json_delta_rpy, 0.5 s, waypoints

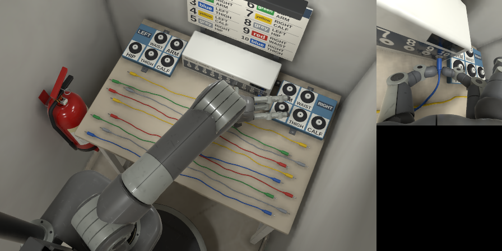R 728 -122 41, 74 -28 -61, 9 -86 50, 8, tips 0 -17 158, 30 123 158, 0 14 160, -30 123 158. Base. Camera 61 -271 1470, 29 21 -93, 52 -85 -3

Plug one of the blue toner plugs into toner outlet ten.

{"arm": {"grip": 0.00, "thumb": {"thumb_x": 0.0, "thumb_y": 15.0, "thumb_z": -9.4}, "index": {"index_x": 0.0, "index_y": -7.2, "index_z": 6.2}, "middle": {"middle_x": 0.0, "middle_y": -23.6, "middle_z": -15.4}, "ring": {"ring_x": 0.0, "ring_y": -7.6, "ring_z": 5.8}}, "base": {"forward": 0.4, "left": 0.0, "turn_left": 0.0}}
